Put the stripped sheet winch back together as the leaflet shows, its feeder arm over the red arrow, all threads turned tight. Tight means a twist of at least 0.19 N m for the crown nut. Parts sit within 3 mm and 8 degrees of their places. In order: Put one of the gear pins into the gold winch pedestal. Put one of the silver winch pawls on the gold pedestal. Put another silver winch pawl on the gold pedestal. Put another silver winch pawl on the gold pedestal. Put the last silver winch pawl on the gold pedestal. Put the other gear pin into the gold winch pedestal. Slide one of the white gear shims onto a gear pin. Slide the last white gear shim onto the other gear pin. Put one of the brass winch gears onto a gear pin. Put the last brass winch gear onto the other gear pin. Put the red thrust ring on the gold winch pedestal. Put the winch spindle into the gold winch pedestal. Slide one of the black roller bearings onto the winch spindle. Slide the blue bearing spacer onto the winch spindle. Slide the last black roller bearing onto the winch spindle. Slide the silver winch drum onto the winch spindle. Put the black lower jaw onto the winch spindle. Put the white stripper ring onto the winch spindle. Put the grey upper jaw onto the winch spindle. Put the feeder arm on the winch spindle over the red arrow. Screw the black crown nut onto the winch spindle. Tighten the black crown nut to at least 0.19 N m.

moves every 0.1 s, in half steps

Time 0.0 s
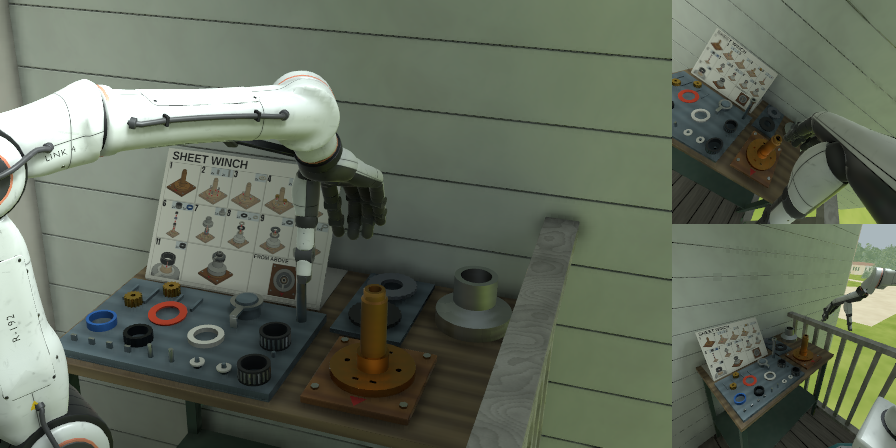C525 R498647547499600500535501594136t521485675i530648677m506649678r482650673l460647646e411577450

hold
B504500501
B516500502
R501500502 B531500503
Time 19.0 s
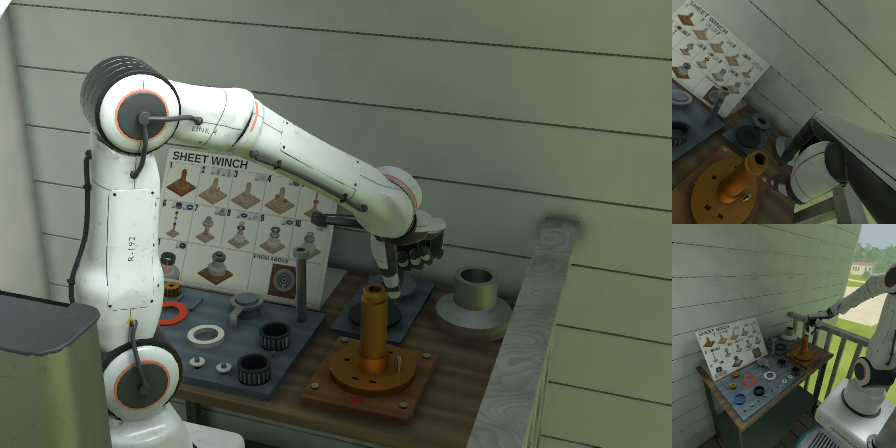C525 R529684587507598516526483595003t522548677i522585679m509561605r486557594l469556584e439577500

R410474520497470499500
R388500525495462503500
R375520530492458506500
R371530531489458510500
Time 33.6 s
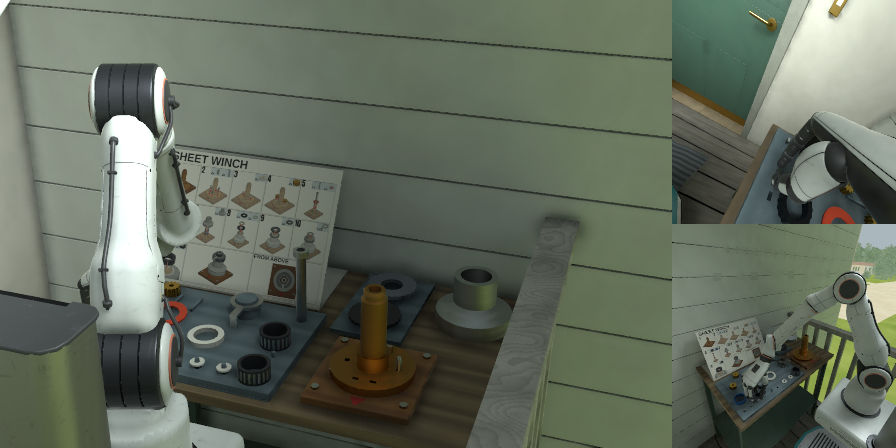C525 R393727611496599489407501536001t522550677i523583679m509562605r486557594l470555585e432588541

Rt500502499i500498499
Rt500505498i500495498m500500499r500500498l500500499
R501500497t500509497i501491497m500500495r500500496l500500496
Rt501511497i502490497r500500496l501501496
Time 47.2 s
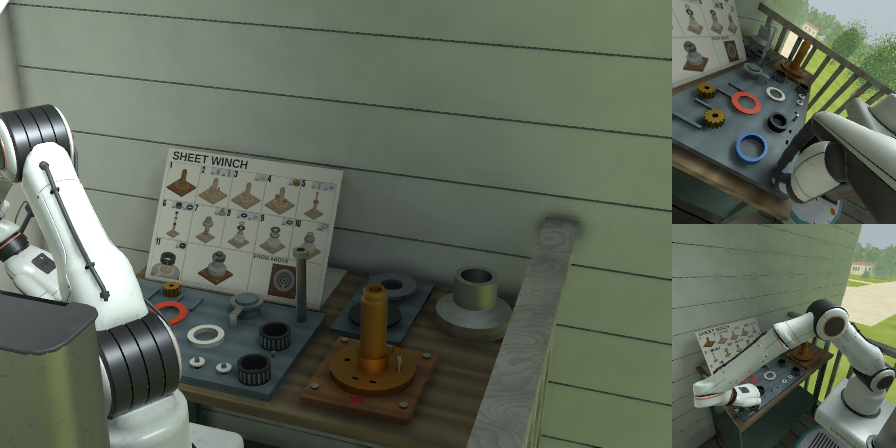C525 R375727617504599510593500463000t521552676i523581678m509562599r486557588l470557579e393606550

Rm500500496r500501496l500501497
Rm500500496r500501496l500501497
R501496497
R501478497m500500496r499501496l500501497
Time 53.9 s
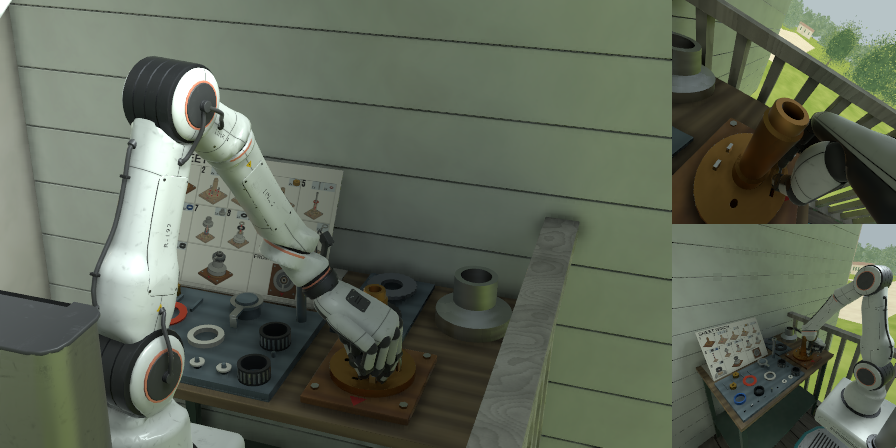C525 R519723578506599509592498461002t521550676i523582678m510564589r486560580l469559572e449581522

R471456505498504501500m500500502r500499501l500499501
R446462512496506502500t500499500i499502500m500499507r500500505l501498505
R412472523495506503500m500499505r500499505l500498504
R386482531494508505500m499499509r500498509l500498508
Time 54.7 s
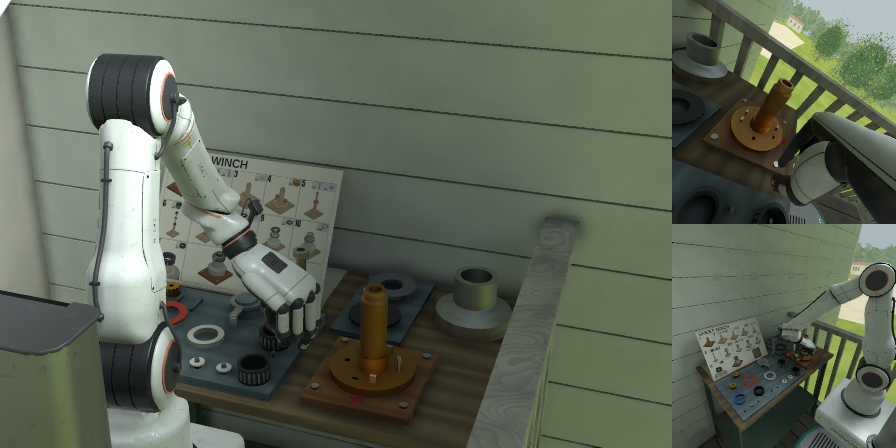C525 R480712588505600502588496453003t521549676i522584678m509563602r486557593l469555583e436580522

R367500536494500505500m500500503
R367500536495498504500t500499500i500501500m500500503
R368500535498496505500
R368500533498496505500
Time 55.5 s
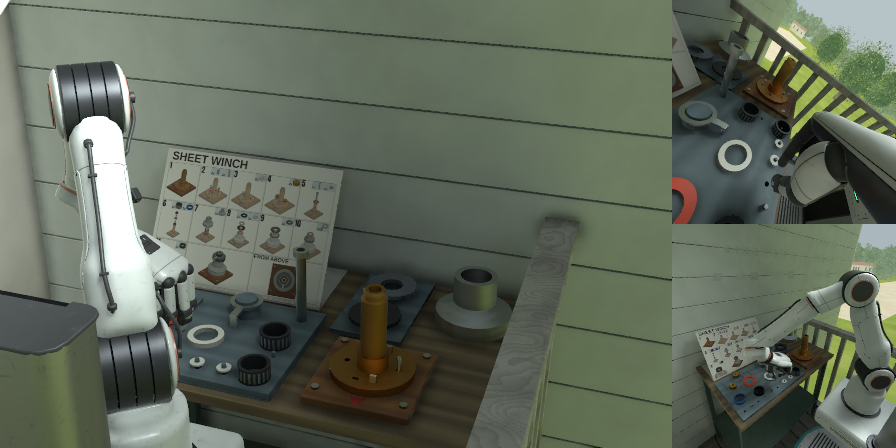C525 R423712602506600499590494457004t521548676i522585678m509562605r486557593l470556584e418587536

R365502528508492503500
R369506528509492505500
R376510527509494505500
R383518524511494504500
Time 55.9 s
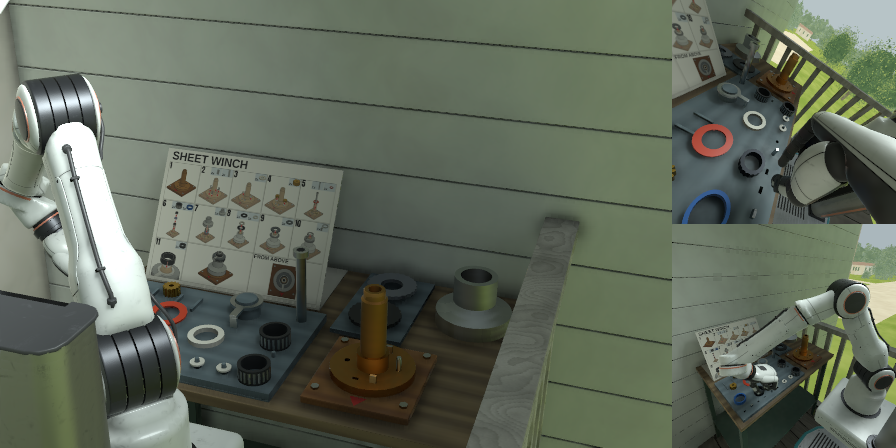C525 R394713608506600505592496461004t521548676i522585678m509562605r486557593l470556584e405593541

R408526516509494505500
R445530510506496504500
R476520505
R492508502
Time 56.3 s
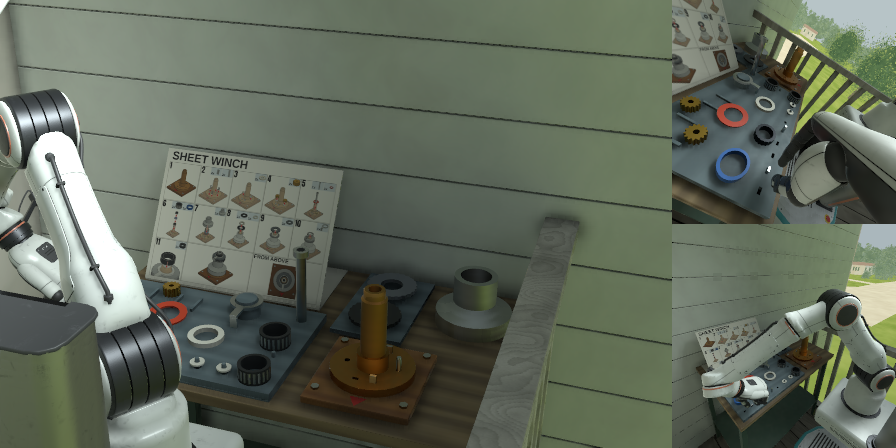C525 R380719611506599509593498463004t521548676i522585678m509562605r486557593l470556584e397599544

R500498500502498504500
hold
hold
hold
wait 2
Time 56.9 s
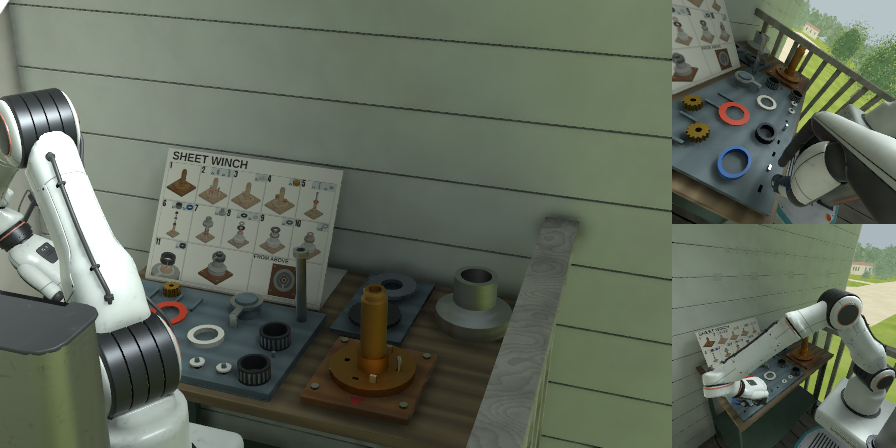C525 R380719611504599510593500464004t521548676i522585678m509562605r486557593l470556584e398598544

hold
hold
R504498498
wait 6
R512514503
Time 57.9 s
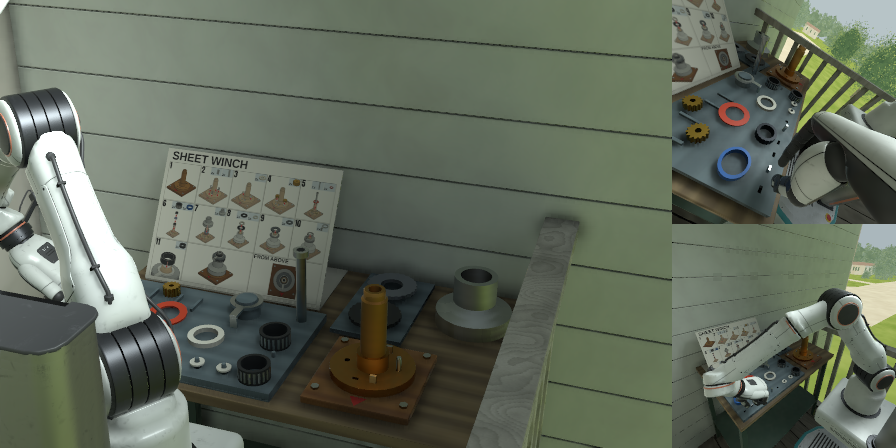C525 R380719611504599510593500464004t521548676i522585678m509562605r486557593l470556584e398598544

R523528507
R524536509500502500500
R514534507t500501500i500499500
R506522504t500504501i500497501
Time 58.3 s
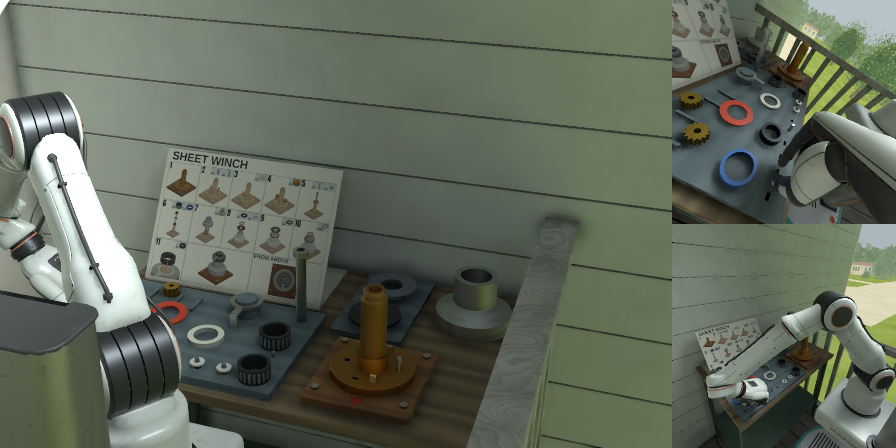C525 R384726613504599510593499463004t521548676i522585678m509562605r486557593l470556584e398601547

R502508499
Rt500504500i500495500
Rt500506500i501493500
Rt500501499i500496499
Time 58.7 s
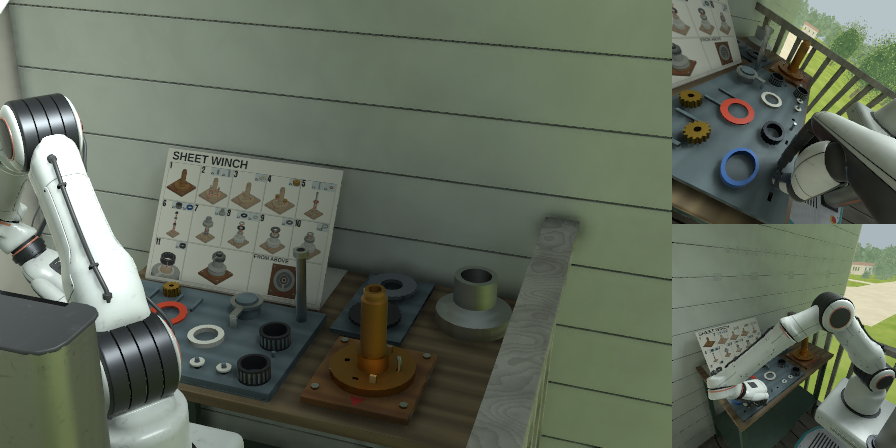C525 R384727613505599510593499463000t521552677i522582679m509562605r486557593l470556584e397601548

Rt501505498i501494498m500500499
Rt501509497i501491497m500500496r500500496l500500497
Rt501512496i502489496m500499495l501500496
Rt501511497m500500495r500500496
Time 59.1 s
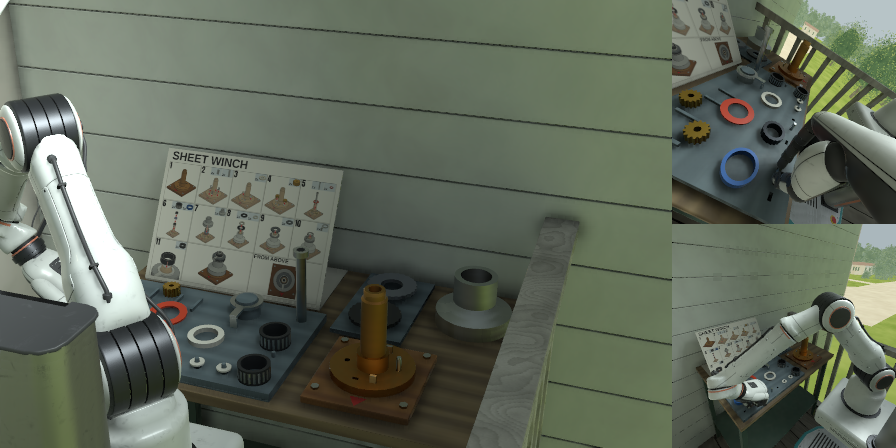C525 R384727613505599510593499463000t521553677i523581679m509562602r486557590l470556581e397602548

Rt501511497i502489496m500500495r500500496l501501496
Rm500500496r500500496
Rm500500496r500501496l500501497
R502496499m500500496r500501496l500501497
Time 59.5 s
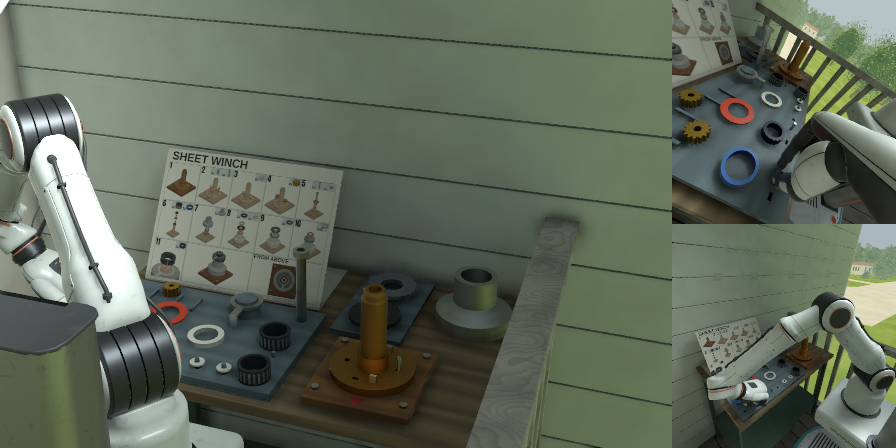C525 R384727613504599510593499463000t521553677i523581678m509562596r486557586l470557577e397602548

R502480499
R505462497m500500496r499501496l500501497
R517454494500502500500
R534458488498504501500m500501496r499501497l500501498
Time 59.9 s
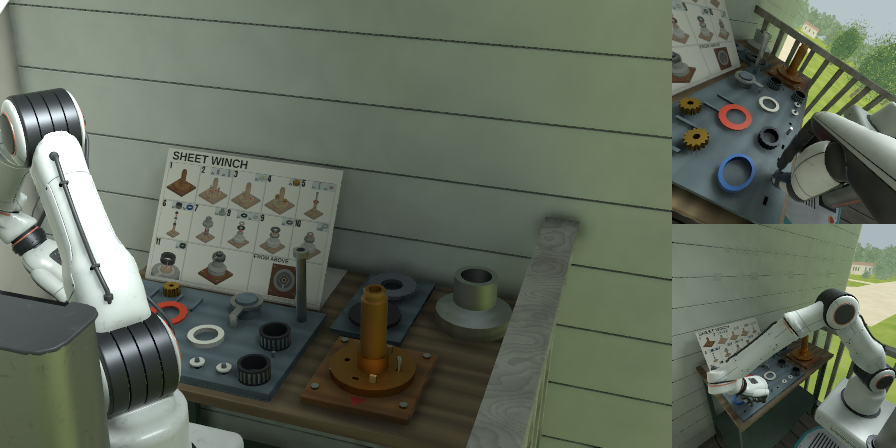C525 R385721613504599510593500463000t521553677i523581678m509563592r486559581l469558574e400598545

R567460482498506501500
R596460475499510498500m500501498r500502499l500501499
R614470471499512498500
R624478469499512498500
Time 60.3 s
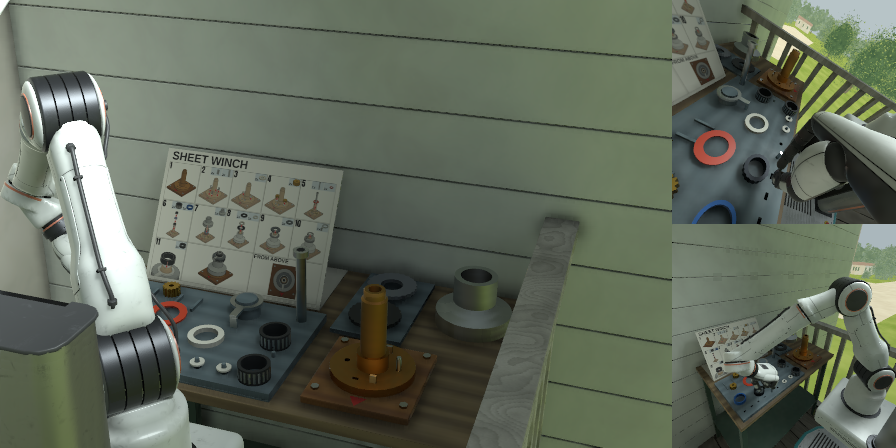C525 R404713609504600509590500457000t521553677i523581678m509564589r486560580l469559572e411590539

R627486470499510498500
R626490468499510498500
R628492467498508496500
R628494467500506496500
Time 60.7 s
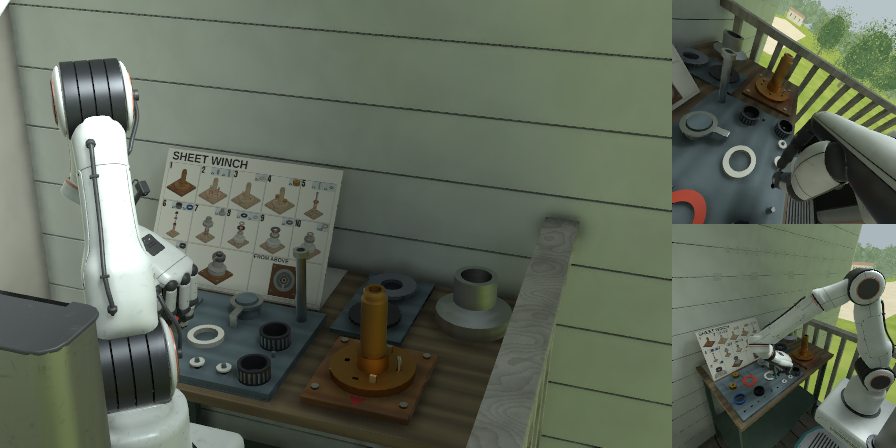C525 R431711602504600508587501451000t521553677i523581678m509564589r486560580l469560572e423584531

R630496466500506496500
R627496465
R627498465
R631498463501500497500
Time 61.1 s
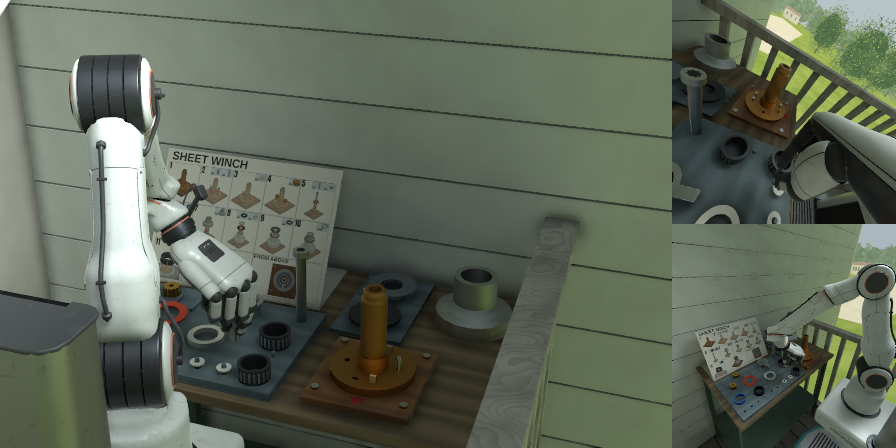C525 R459711595504600508586501449000t521553677i523581678m509564589r486560580l469560572e432580523

R626500463501498497500
R626504463500496496500
R628508462499494494500
R625510461499492494500
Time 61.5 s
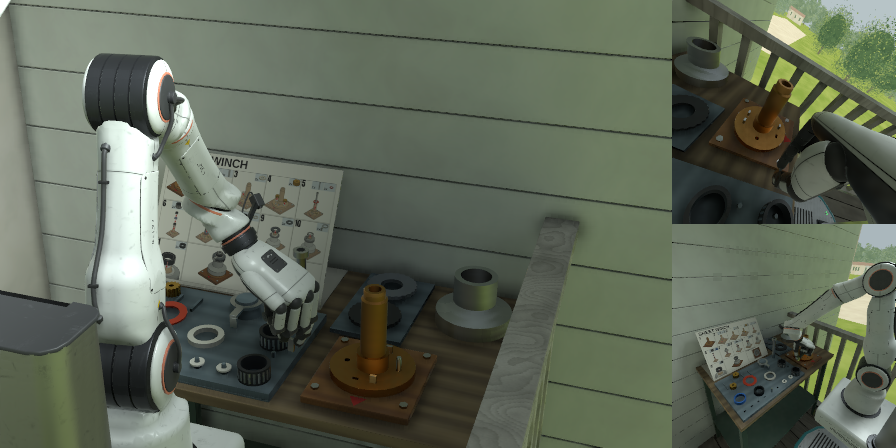C525 R486712588503600509588502452000t521553677i523581678m509564589r486560580l469560572e438579518

R621516461499490494500
R607522465499490494500
R577528475498492492500
R548528484498494492500
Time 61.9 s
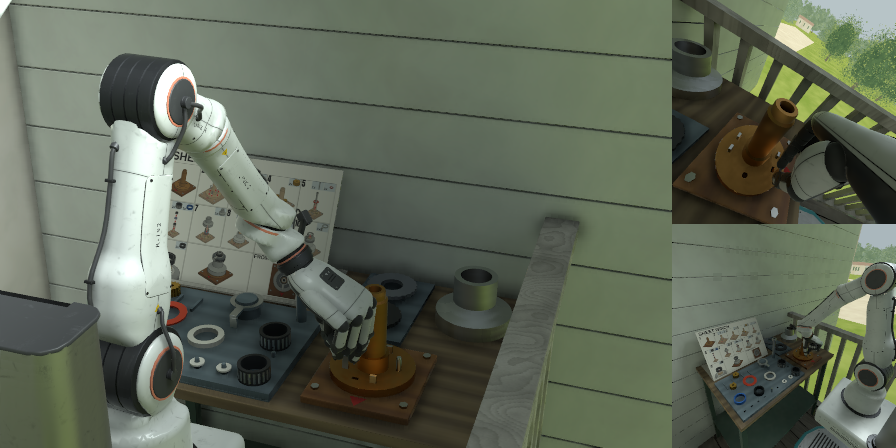C525 R509717581503600508591500459000t521553677i523581678m509564589r486560580l469560572e443579519

R523518494499496494500
Rt502511497r499501499
hold
hold
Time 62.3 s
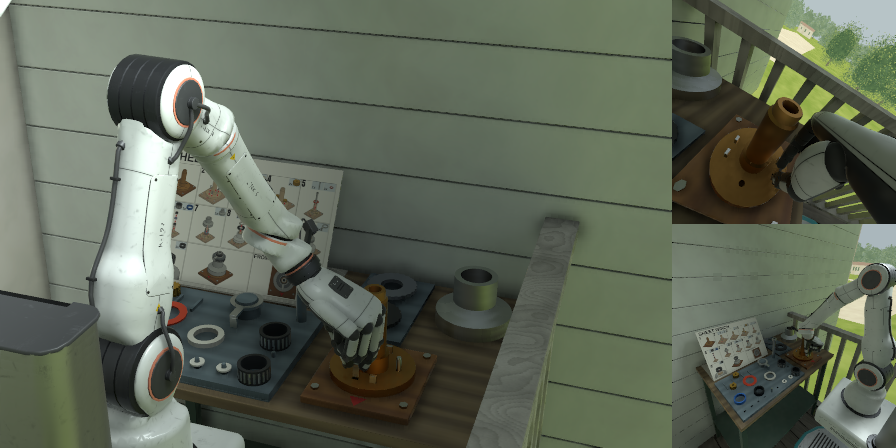C525 R512719580505600508592498461000t521553677i523581678m509564589r485561579l469560572e445580520

hold
hold
R500500500
R498500501
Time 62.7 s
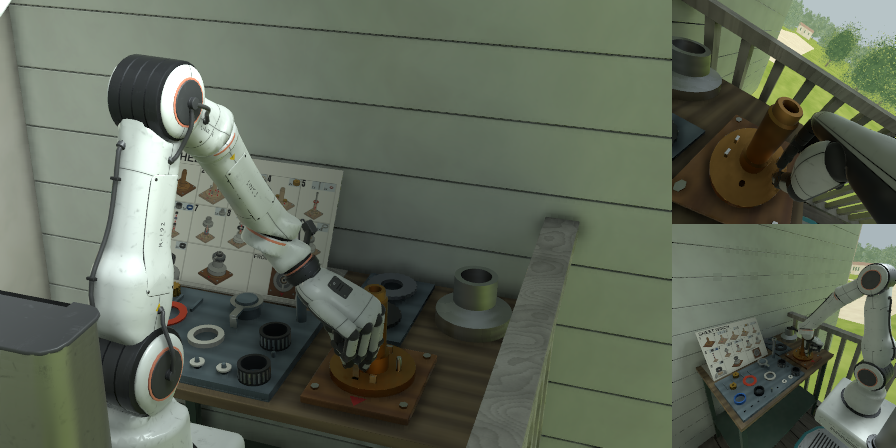C525 R512719581506600508592498461000t521553677i523581678m509564589r485561579l469560572e445580521

hold
hold
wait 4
R499502498
R499504498
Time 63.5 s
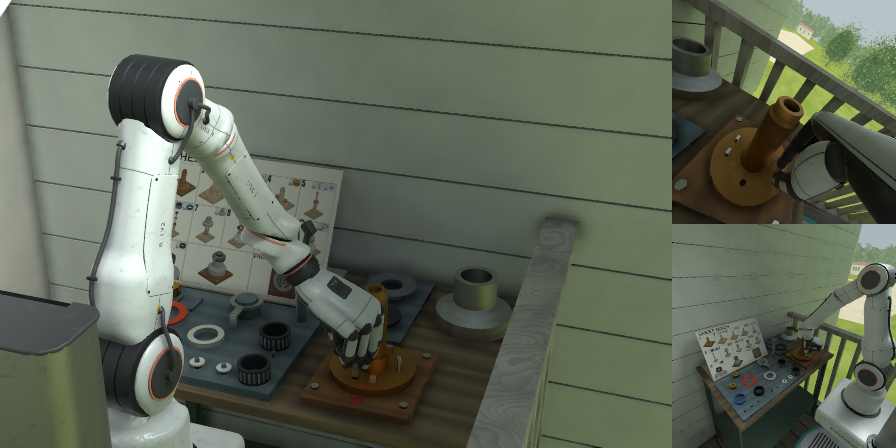C525 R511720581506600508592498461000t521553677i523581678m509564589r485561579l469560572e445580521

R500506500
R500506500
hold
R499504498
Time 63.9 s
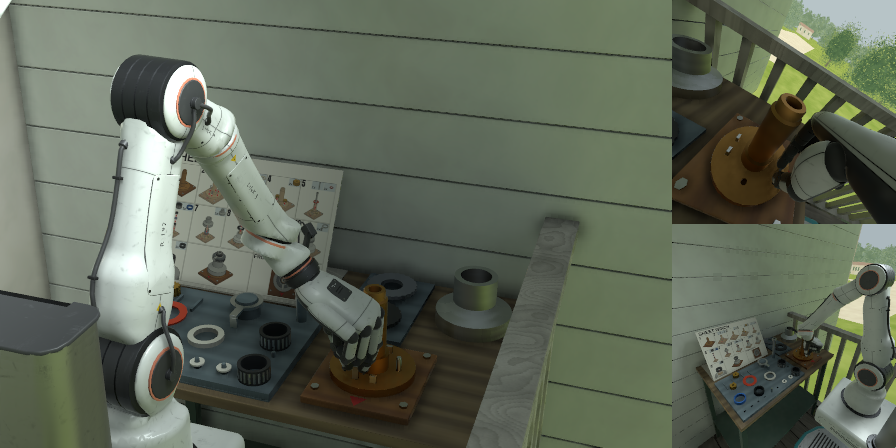C525 R511721581506599508592498461000t521553677i523581678m509564589r485561579l469560572e445581522

R501506497
R501508497
R499508498
R500508500
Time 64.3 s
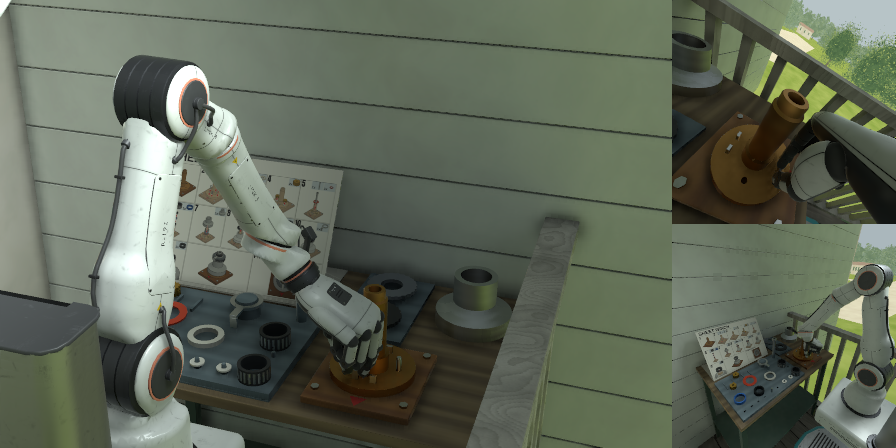C525 R511723581506600508592498461000t521552677i523581678m509564589r485561579l469560572e446581523

R500506500
hold
R499500498
hold
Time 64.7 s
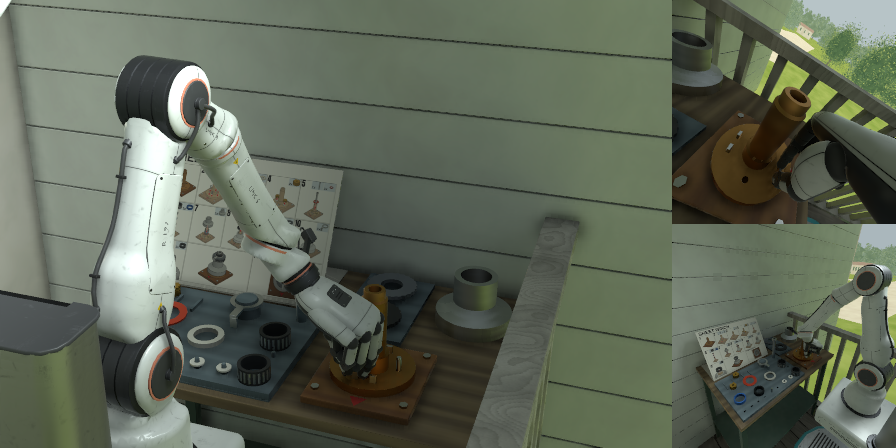C525 R511723581506600508592498461000t521552677i523581678m509564589r485561579l469560572e446581524

hold
Rt501506499i500495499
R502502499t500499500i500499500
Ri500501500
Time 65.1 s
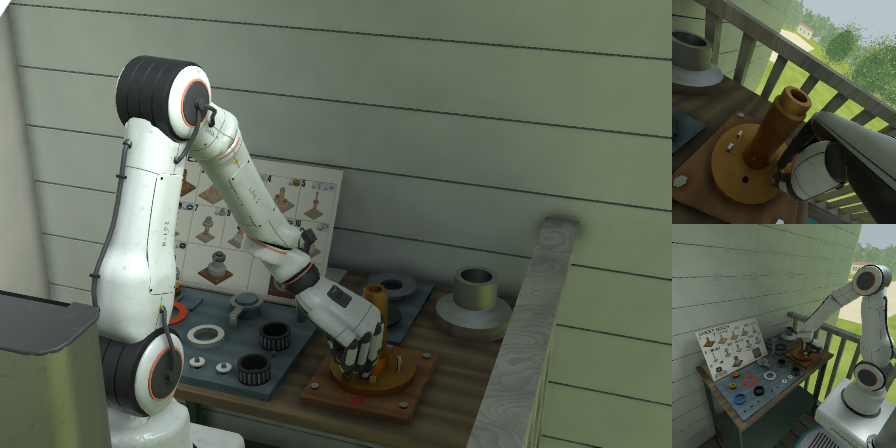C525 R512724581506600508592498461000t521551677i523581679m509564589r485561579l469560572e447581524

R499500498t500499500i500501500
Rt500499500i500502500
Rt500498500i500503500
Rt500497499i499503499
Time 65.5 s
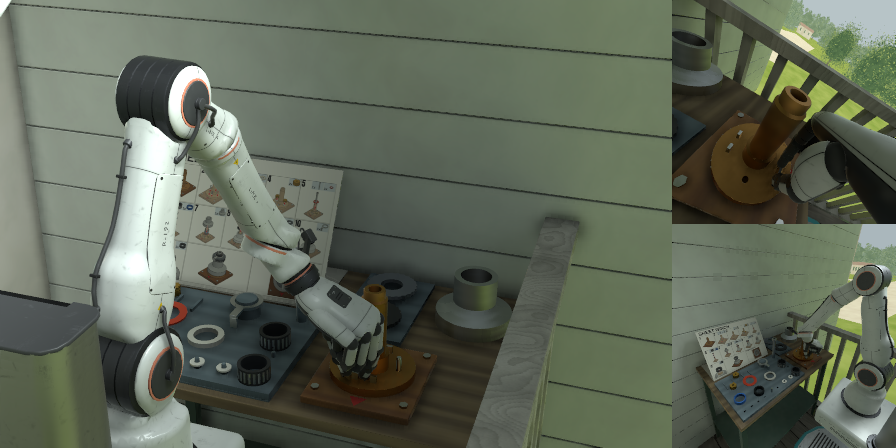C525 R511724581506600508592498461003t521549677i523583679m509564589r485561579l469560572e446581524

Ri500502500
hold
Ri500502500
Rt500500501r501500500l499500500
R502494499i499502500
